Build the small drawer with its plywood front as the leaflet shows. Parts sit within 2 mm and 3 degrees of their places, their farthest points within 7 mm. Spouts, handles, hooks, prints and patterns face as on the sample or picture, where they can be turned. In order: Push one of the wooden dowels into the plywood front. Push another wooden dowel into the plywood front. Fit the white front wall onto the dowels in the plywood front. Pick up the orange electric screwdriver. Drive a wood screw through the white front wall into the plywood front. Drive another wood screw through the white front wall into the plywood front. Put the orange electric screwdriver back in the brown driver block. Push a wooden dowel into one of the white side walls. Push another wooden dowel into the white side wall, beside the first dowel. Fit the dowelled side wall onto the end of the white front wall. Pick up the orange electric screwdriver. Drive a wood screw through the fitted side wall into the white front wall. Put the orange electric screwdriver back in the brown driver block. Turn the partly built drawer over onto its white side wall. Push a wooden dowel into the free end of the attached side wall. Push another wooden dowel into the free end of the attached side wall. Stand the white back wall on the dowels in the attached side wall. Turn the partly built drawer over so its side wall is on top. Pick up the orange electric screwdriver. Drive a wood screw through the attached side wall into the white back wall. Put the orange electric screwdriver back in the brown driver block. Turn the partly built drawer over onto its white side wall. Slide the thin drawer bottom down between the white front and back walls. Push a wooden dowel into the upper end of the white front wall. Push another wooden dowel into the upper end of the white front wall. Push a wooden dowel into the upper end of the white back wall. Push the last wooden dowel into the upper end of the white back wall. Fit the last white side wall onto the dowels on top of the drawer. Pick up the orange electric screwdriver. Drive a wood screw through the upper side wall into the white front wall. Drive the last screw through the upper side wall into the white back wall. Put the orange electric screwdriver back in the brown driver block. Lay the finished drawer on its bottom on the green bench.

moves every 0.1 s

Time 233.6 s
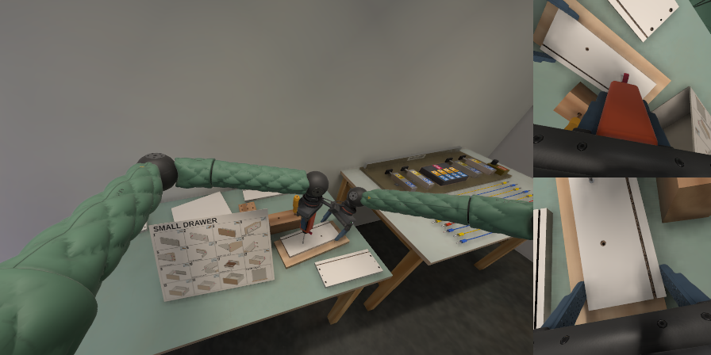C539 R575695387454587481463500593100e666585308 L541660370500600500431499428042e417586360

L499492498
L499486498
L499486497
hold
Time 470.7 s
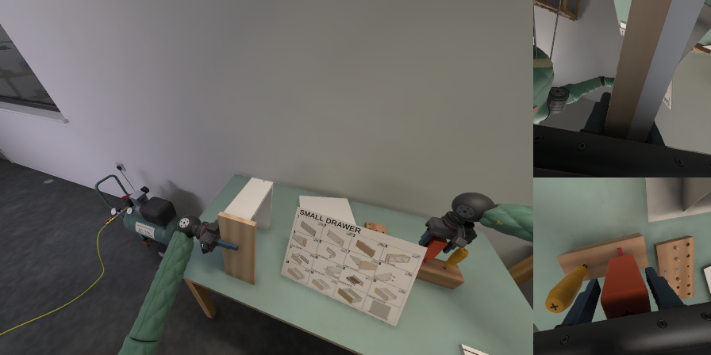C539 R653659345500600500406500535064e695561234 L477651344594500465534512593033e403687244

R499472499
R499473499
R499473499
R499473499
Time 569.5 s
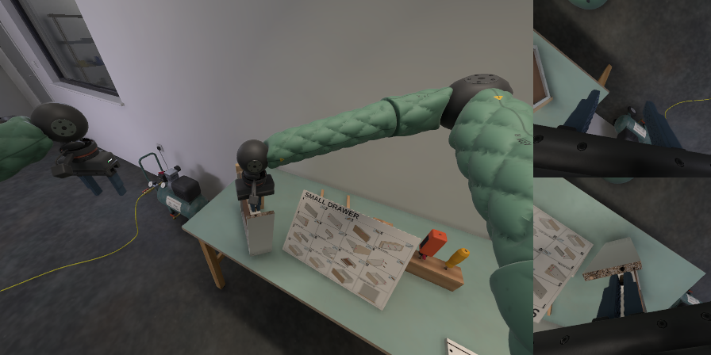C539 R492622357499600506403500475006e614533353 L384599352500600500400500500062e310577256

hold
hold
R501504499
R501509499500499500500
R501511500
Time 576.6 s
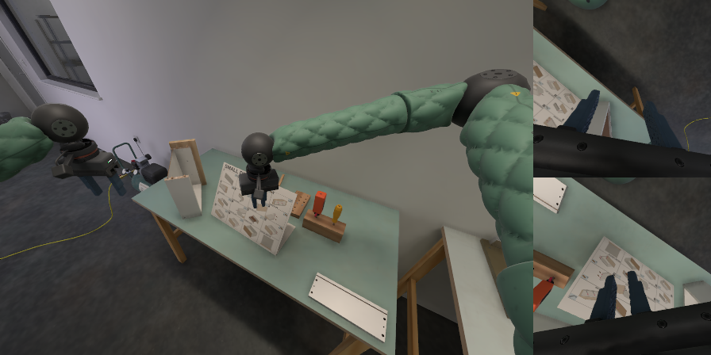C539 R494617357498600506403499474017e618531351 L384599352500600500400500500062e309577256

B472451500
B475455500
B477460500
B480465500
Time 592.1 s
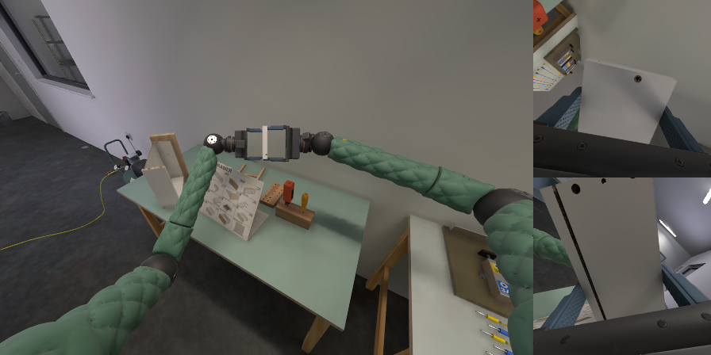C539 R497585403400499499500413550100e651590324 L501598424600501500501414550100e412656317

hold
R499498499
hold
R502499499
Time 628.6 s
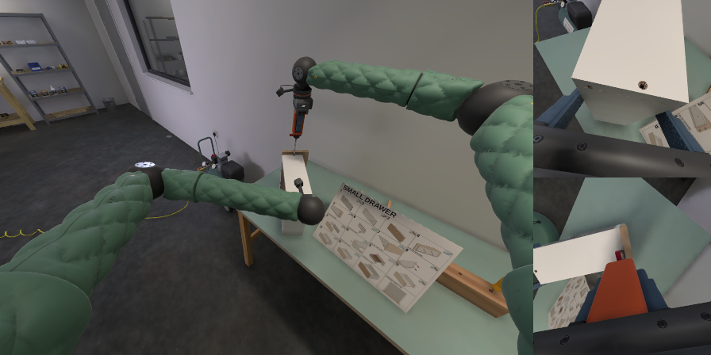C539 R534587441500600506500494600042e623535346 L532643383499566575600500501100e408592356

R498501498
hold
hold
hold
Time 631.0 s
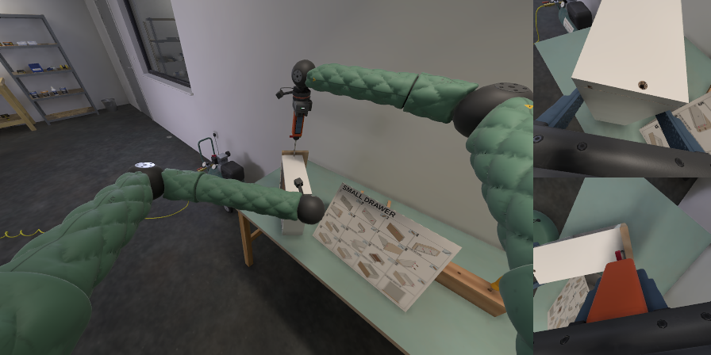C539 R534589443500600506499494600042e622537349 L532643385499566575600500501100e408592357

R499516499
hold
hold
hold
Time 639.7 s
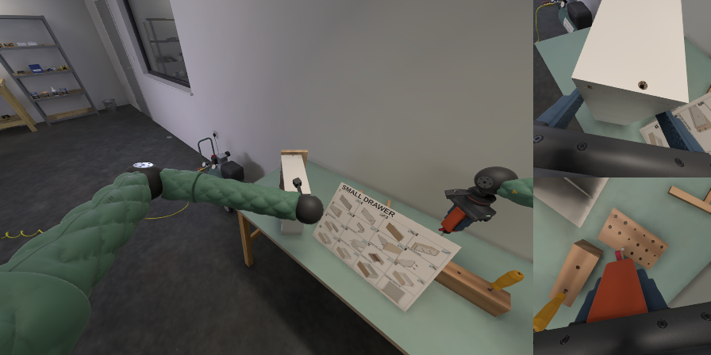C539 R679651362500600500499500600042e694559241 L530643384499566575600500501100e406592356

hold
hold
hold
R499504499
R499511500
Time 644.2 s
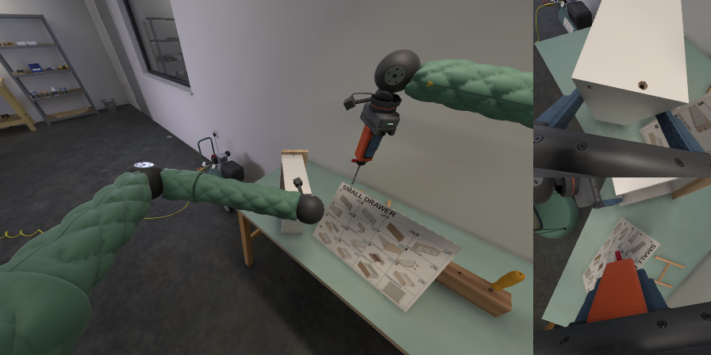C539 R576577375501600504500496600042e674537299 L531643384499566575600500501100e407592356

R444498505e469492543
R443497504501499500500e467492543
R444497504e463492543
R445497505501500500500e464494540
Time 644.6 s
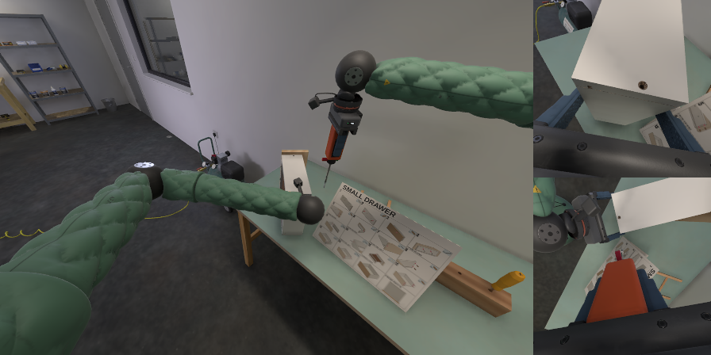C539 R550578378501600505500495600042e660533316 L531643384499566575600500501100e407592356

R451497504e467495534
R461498502e472497527
R477503501
R490507500
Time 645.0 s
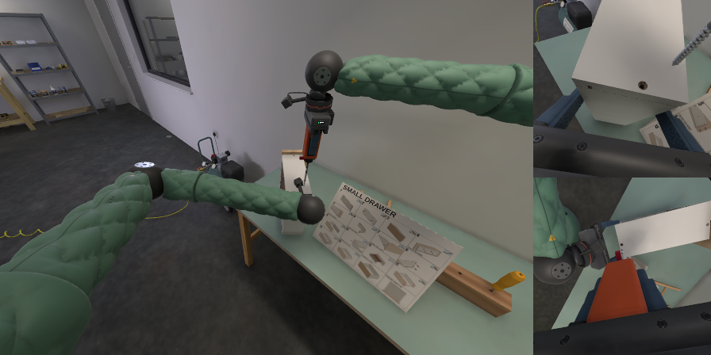C539 R535578380501600505500495600042e650530327 L532643383500566575600500501100e408592356

R497506499
hold
hold
hold
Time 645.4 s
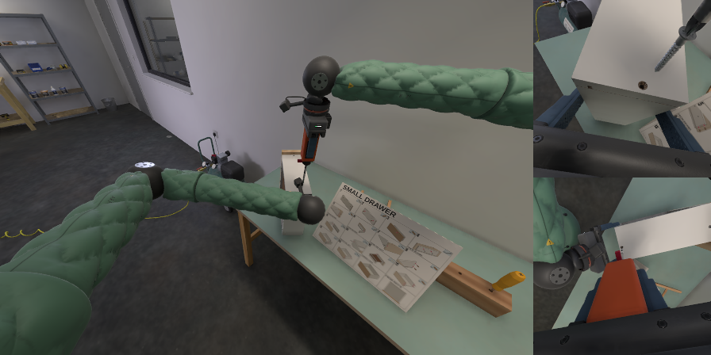C539 R534580380500600505500495600042e649531328 L531643384499566575600500501100e408592356

hold
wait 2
R499498498
hold
hold
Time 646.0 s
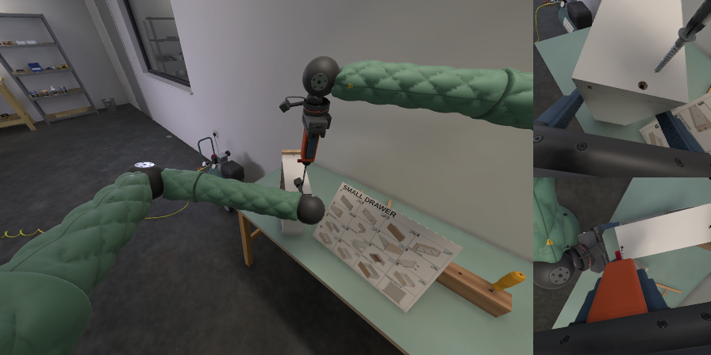C539 R534580380501600505500495600042e649531328 L531643384499566575600500501100e408592356

hold
R499503498501500500500
R499509498
R499512499
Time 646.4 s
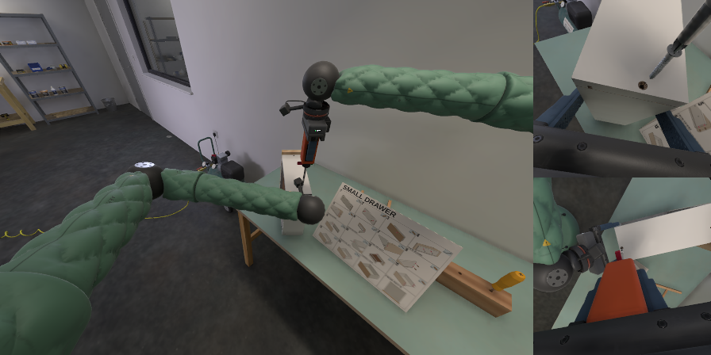C539 R534584380501600506500494600042e650532328 L532643384499566575600500501100e408592356

R499510499
R498506499
R498503498
R498501498
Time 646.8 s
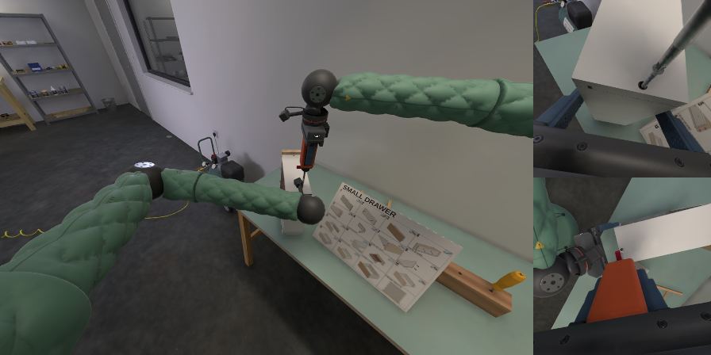C539 R534587380501600506500494600042e650534328 L531643383499566575600500501100e408592356

R499501499
hold
hold
hold
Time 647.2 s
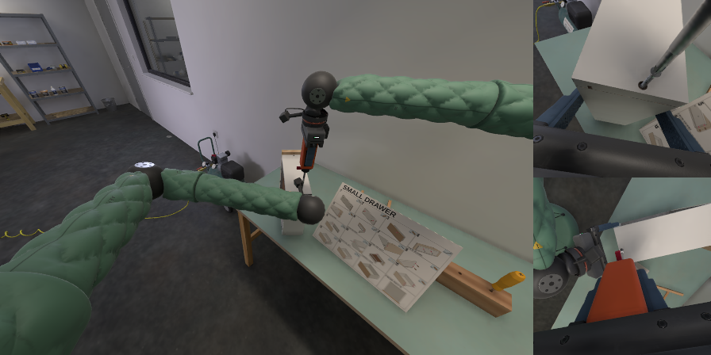C539 R534588380500600506500494600042e650535328 L531643384499566575600500501100e408592356

R498501498
R498504499
R499506499
R499505499
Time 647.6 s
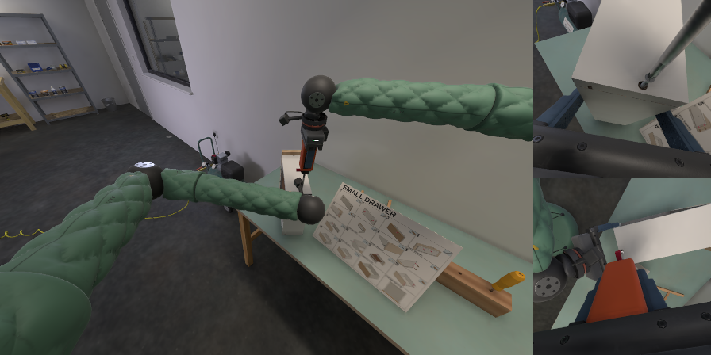C539 R534590380500600506500494600042e650536328 L531643384499566575600500501100e408592356

hold
R499501498
hold
R499501499
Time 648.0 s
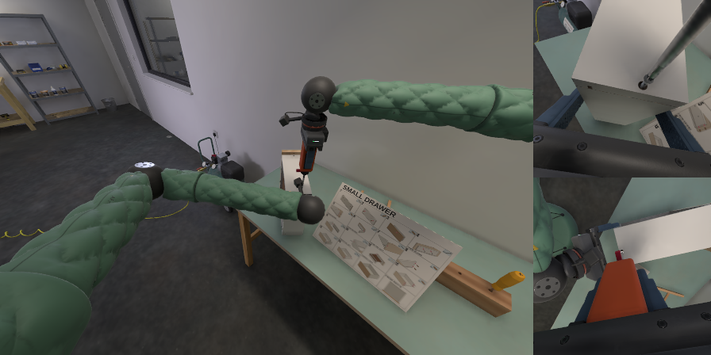C539 R534591380500600506500494600042e650536329 L532643384499566575600500501100e408592356

R499501499500500500500
R499502499
R499505499
R499508499
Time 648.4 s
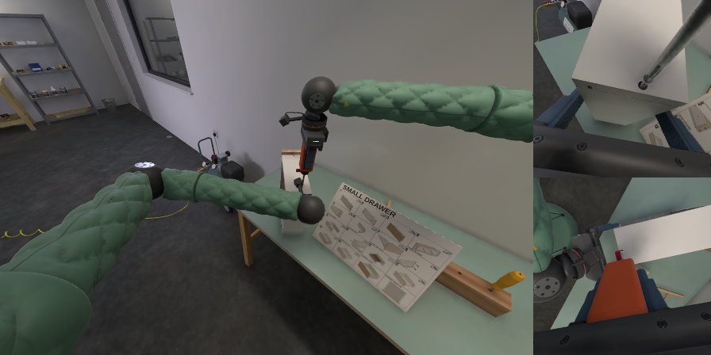C539 R534591381500600506499494600042e650537329 L532643384499566575600500501100e408592356

R499510499
R499512500
R499513500
R499513500
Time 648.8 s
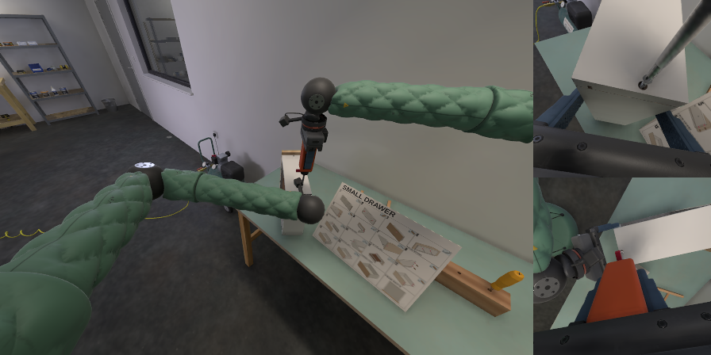C539 R534591381500600507499493600042e650537330 L532643385499566575600500501100e408592357

R499513500
R499513500
R499513500
R499513500
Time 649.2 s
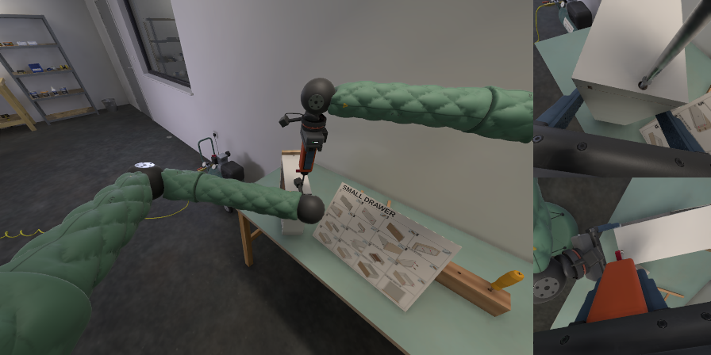C539 R534591381500600506499494600042e650537330 L532643385499566575600500501100e408592357

hold
R499513499
hold
R499513500
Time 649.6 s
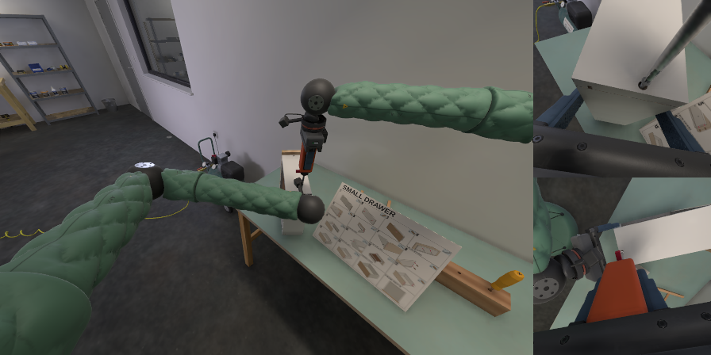C539 R534592381500600506499494600042e650538330 L532643385499566575600500501100e408592357

hold
R499513500
hold
R499513499
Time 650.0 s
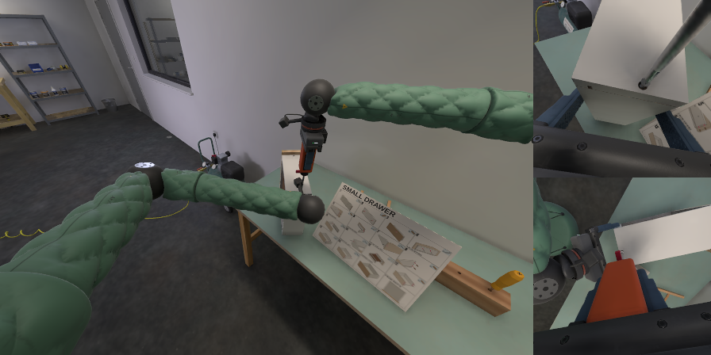C539 R534592381500600506499494600042e650538330 L532643385499566575600500501100e408592357

hold
R499513499
R499513500
R499513500
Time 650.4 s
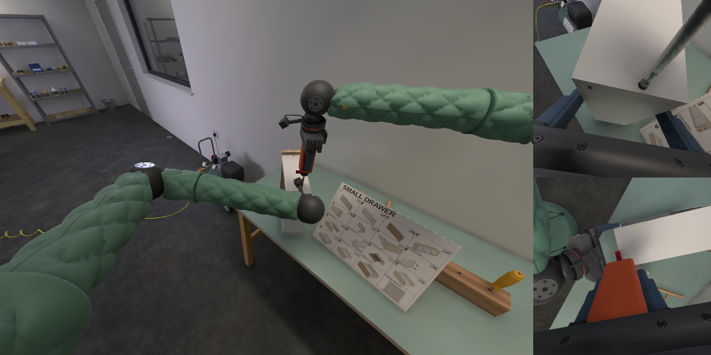C539 R534593381500600506499494600042e650538330 L532643385499566575600500501100e408592357

hold
R499513499
R499513499
R499513500
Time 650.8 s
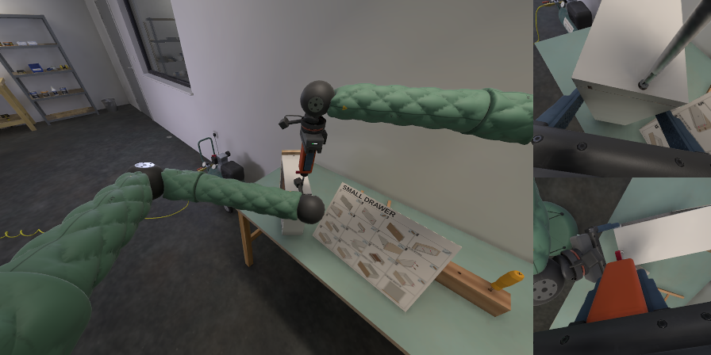C539 R534593381500600506499494600042e650538330 L532643385499566575600500501100e408592357

R499513500
R499513500
R499514499
hold
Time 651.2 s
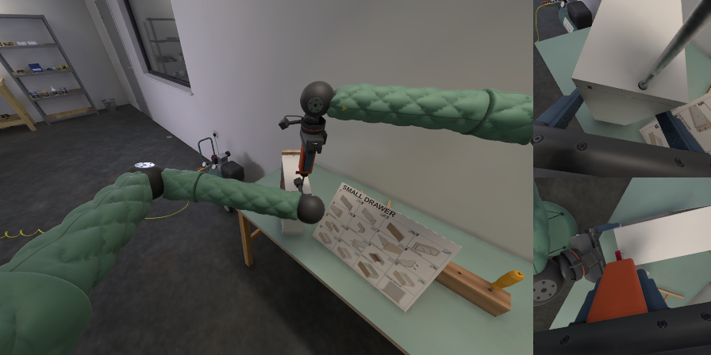C539 R534593381500600506499494600042e650538330 L532643385499566575600500501100e408592357

hold
R499513500
R499513500
R499513500
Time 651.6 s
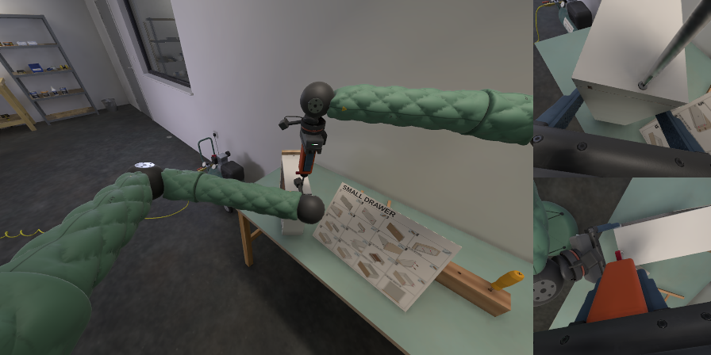C539 R534594381500600506499494600042e650538330 L532643385499566575600500501100e408592357

R499514500
hold
hold
hold
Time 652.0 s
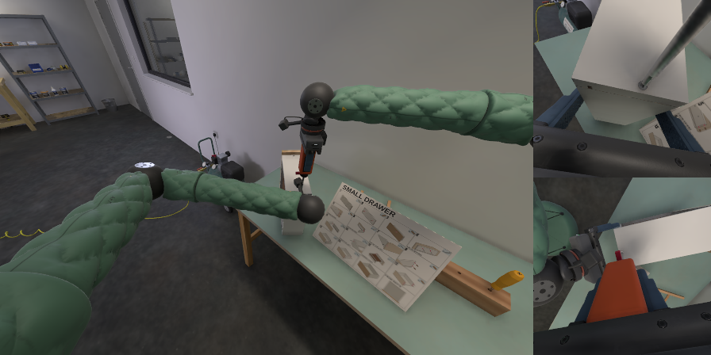C539 R534594382500600506498494600042e650539330 L532643385499566575600500501100e408592357

hold
R499513499
R499514499
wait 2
R499506500
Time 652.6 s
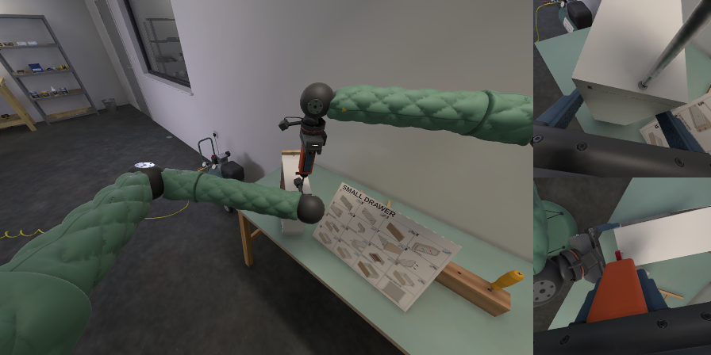C539 R534594381500600506498494600042e650539330 L532643385499566575600500501100e408592357

R500499499
R499492498
R499486497
R499486497
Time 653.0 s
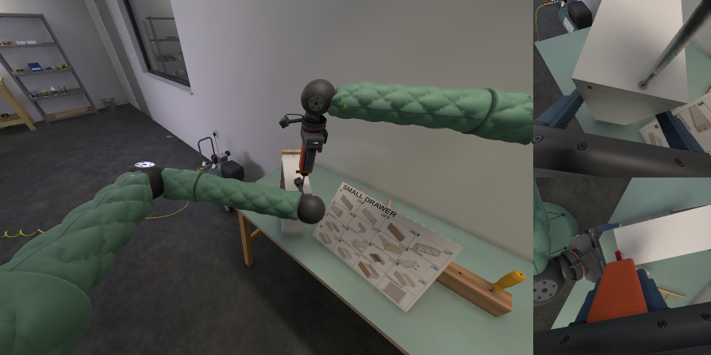C539 R534592380500600506500494600042e650538328 L532643383499566575600500501100e408591356

hold
R498497497
hold
hold
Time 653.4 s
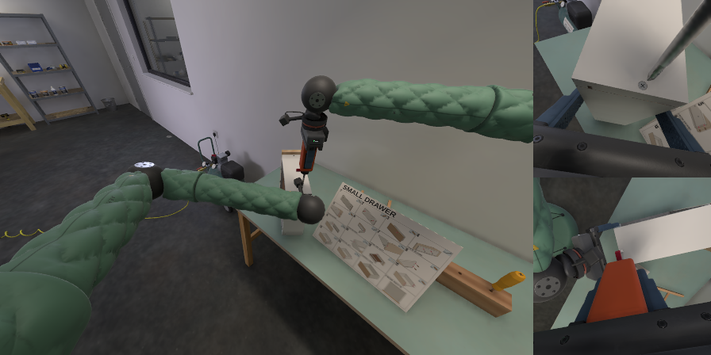C539 R534590380500600506500494600042e650537328 L531643384499566575600500501100e408592356

hold
R500491498 L499498498501500500510
R503484496
R513486493500498500500
R525493489500496500500e520504482
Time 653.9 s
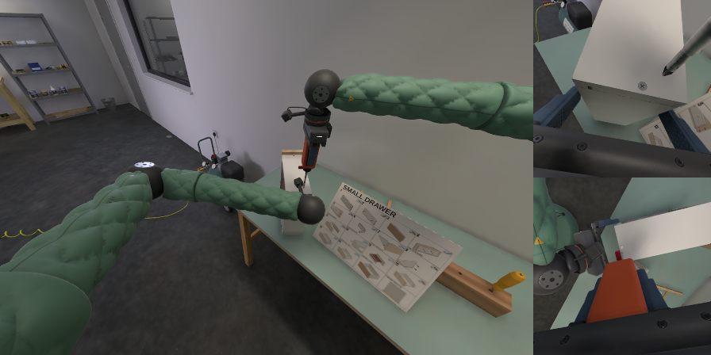C539 R537587379500600506499494600042e653536326 L532642383499566575600500501110e408591356

R538497486500494500500e527505473
R547497484499493499500
R550498482499493499500
R550499482499493499500
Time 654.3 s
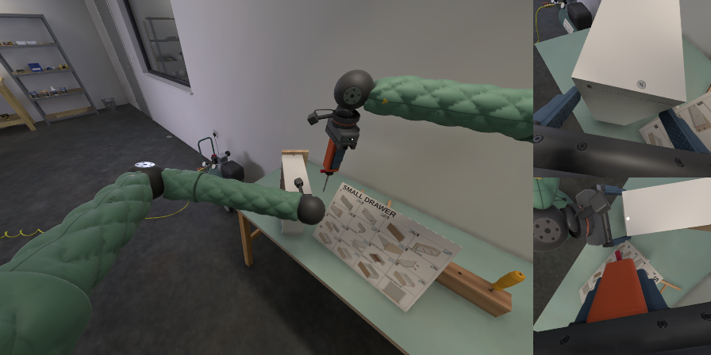C539 R555586373500600506489494599042e666539311 L532643384499566575600500501110e408592356

R550499482499493499500e531510458
R550498482499492499500e530511456
R550497482499492499500e528512455
R551497482499493499500e525510454
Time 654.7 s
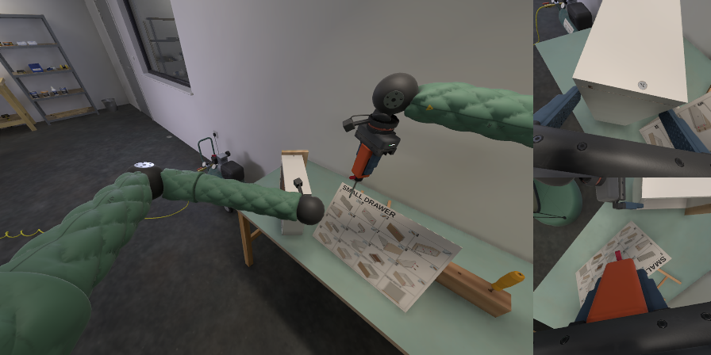C539 R577587366500600505478495597042e679543291 L531643384499566575600500501110e407592356

R551497482500493500500
R550497483500493500500
R550498482499493499500
R549498483499493499500
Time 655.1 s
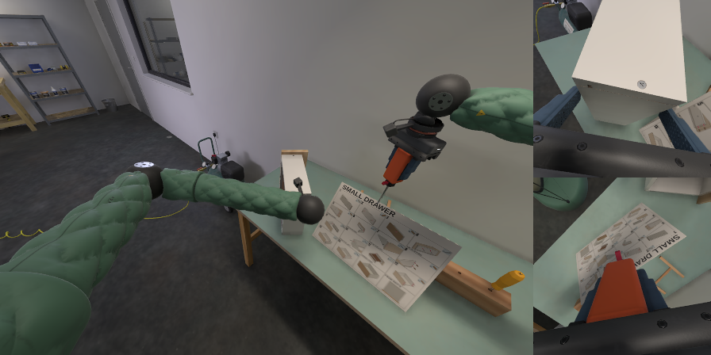C539 R599587359500600504468496595042e688548270 L531642384499566575600500501110e407592357

R551499483499493499500
R550500483499493499500
R550505482499492499500
R549510482500492499500
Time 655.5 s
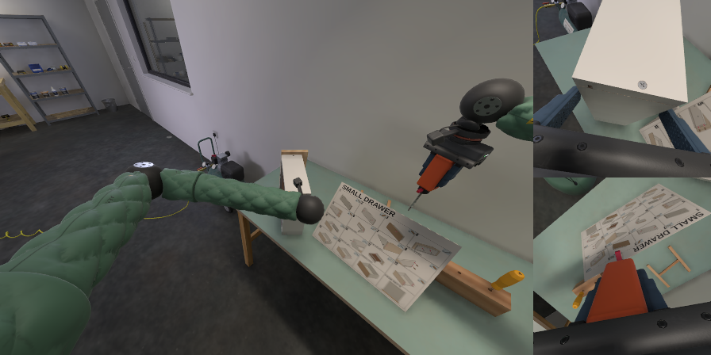C539 R621588352500600503457498590042e693553249 L531643384499566575600500501110e407592357

R546515483500493499500
R544520484500494500500
R542526485499494500500
R539530486499494499500
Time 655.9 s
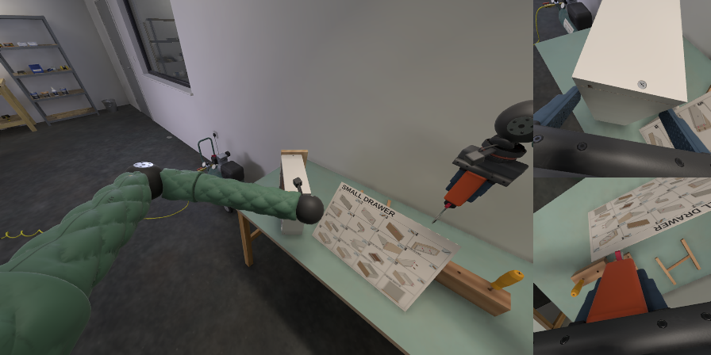C539 R640598346499600502449498586042e694557231 L531643385499566575600500501110e406592357

R538534487500494499500e500508475 Le504500501
R537536487500494499500
R535535487500494500500
R534535487500494500500
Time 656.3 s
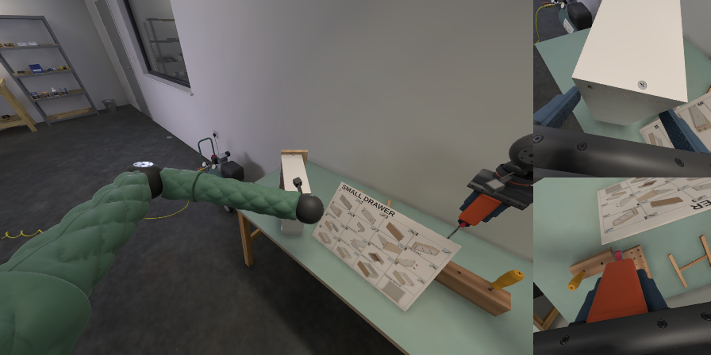C539 R656614341500600501441499581042e694559219 L530642385499566575600500501110e406591357

R535535487500494499500
R535535487500494499500e498502490
R536536487499494500500e499503492
R535535487500495500500e499501494
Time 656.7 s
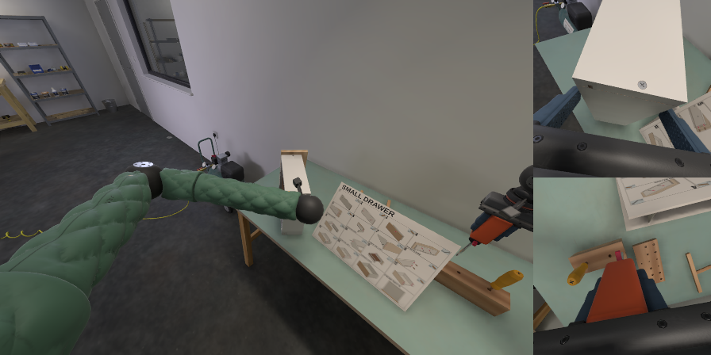C539 R672630336500600501434499575042e693560211 L530643385499566575600500501110e406591357

R531532488500495499500e500499497
R525526490500496499500e500499502
R515521494500497500500e501500507
R505514497500499500500e501500510
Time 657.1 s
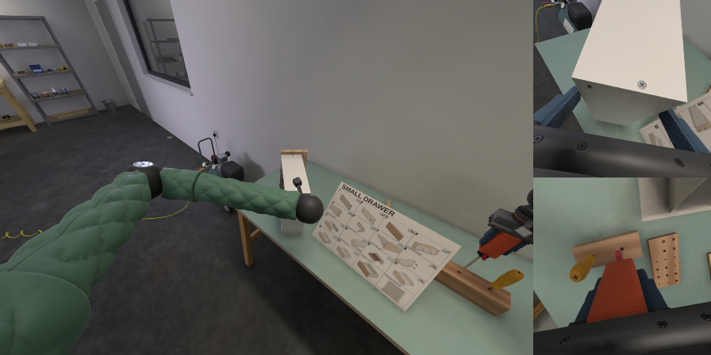C539 R683643333500600501430500571042e692560208 L530642385499566575600500501110e406591357

R499507498
R498500499
hold
L499498499
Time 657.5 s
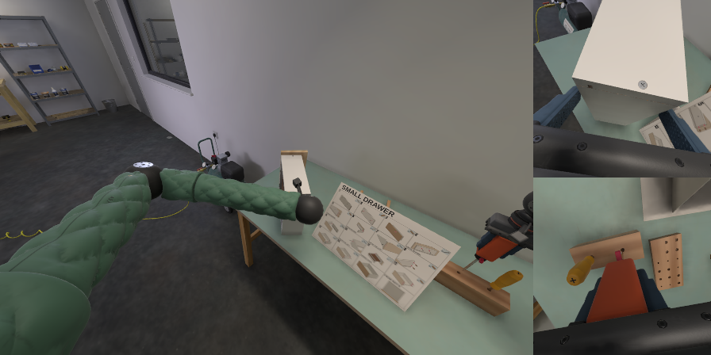C539 R683646332500600500430500571042e692561209 L530643385499566575600500501110e406592357

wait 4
R499496500
hold
hold
hold
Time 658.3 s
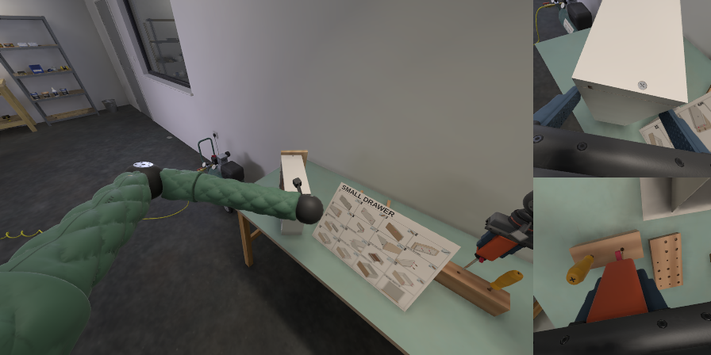C539 R683646333500600500430500571042e693561209 L530643385499566575600500501110e406591357

R498502498
R497507498
R497510498500499500500
R498510499
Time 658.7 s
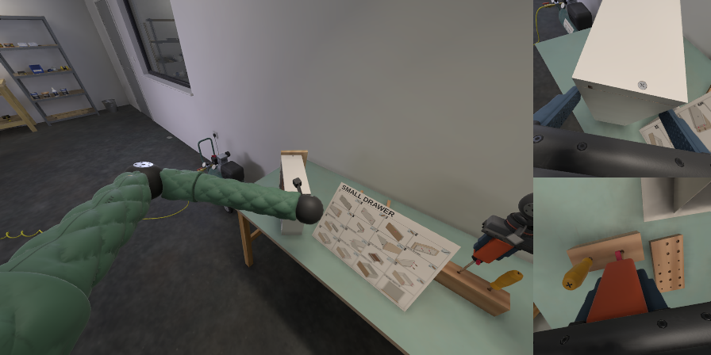C539 R683650333500600500429500571042e693560210 L530643385499566575600500501110e406591357

R499512499
R499514499
R499517498
R499520498
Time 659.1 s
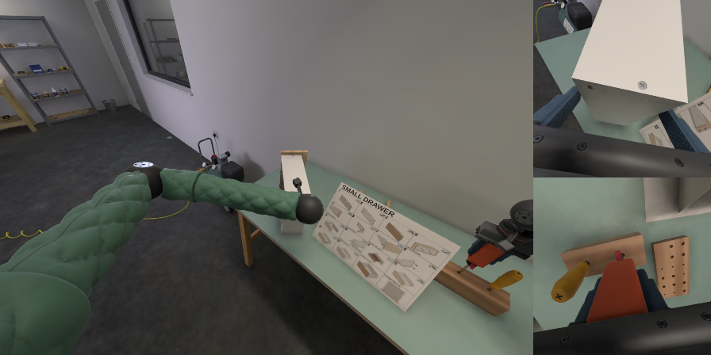C539 R683658332500600500429500571042e693560212 L530643385499566575600500501110e406591357

R499520499
R499519499
R499514499e501504514
R499508499
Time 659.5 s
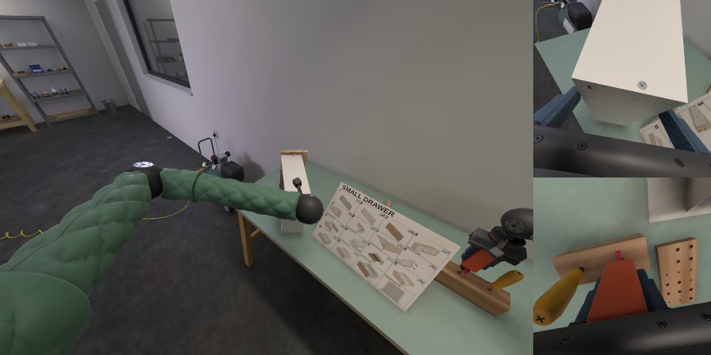C539 R683666332500600500429500571042e693560216 L530643385499566575600500501110e406591357

hold
R499499498500500500522
hold
hold
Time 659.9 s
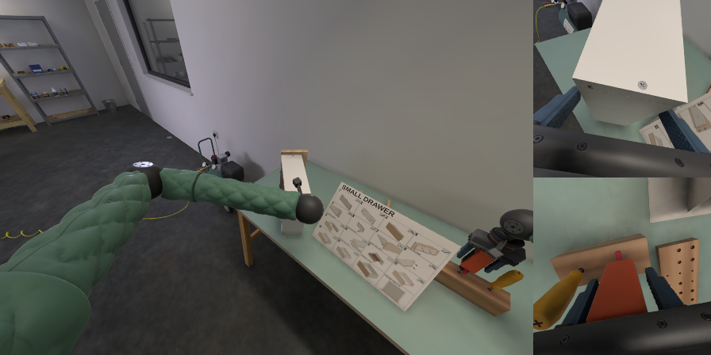C539 R683666332500600500429500571064e694560216 L530643385499566575600500501110e406591357

hold
hold
hold
R499490499 L499493493
R498481499 L499487486
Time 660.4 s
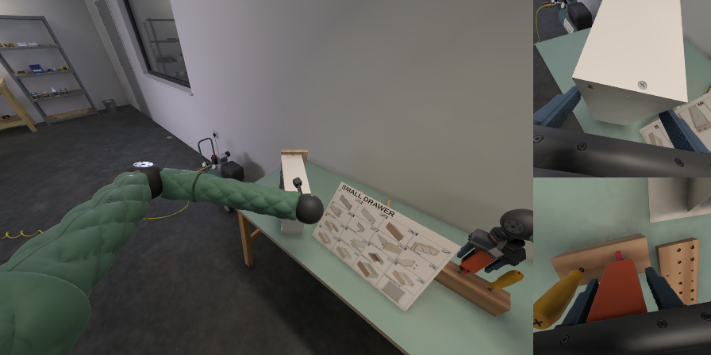C539 R683665332500600500429500571064e693560215 L530642384499566575600500501110e406591357

R498474499 L499482481
R499472498 L498481479
R499470499 L495481481499499499500
R499471499 L491483486499497497500
